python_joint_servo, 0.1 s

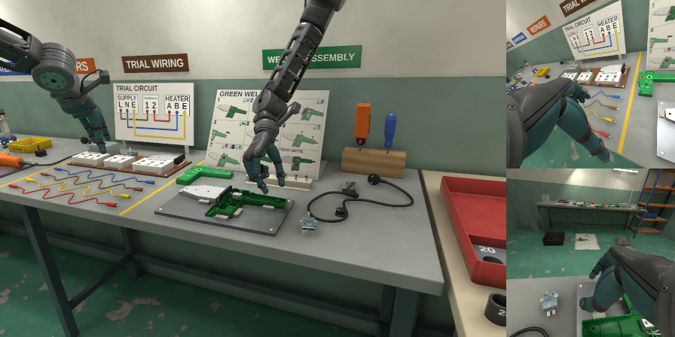R joints 64 15 -147 93 -45 29 95, 84 -111 96, -41 -26 -87, -61 79 6, 26, tips 15 18 124, 15 76 125, 7 43 75, -10 41 66. L joints -55 62 -15 130 -28 -44 100, 223 300 195, 5 -14 -99, -97 -25 -1, 96, tips 15 12 123, 21 -106 124, 4 -106 125, -13 -107 122. Torso joints 637. Base. Camera -571 6 399, 93 -10 -36, -13 -99 -4
right.servo_j([1.109, 0.270, -2.563, 1.622, -0.791, 0.511, 1.655])
right.gripper.move(0.026)
right.move_thumb(0.015, 0.018, 0.124)
right.move_index(0.015, 0.076, 0.125)
right.move_middle(0.007, 0.043, 0.075)
right.move_ring(-0.010, 0.041, 0.066)
left.servo_j([-0.966, 1.088, -0.263, 2.274, -0.497, -0.768, 1.748])
left.gripper.move(0.096)
left.move_thumb(0.015, 0.012, 0.123)
left.move_index(0.021, -0.106, 0.124)
left.move_middle(0.004, -0.106, 0.125)
left.move_ring(-0.013, -0.107, 0.122)
torso.move(0.637)
base.move(0.000, 0.000, 0.000)

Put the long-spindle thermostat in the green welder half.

right.servo_j([1.079, 0.207, -2.566, 1.599, -0.938, 0.597, 1.732])
right.move_index(0.015, 0.075, 0.125)
left.servo_j([-0.966, 1.087, -0.263, 2.274, -0.497, -0.767, 1.749])
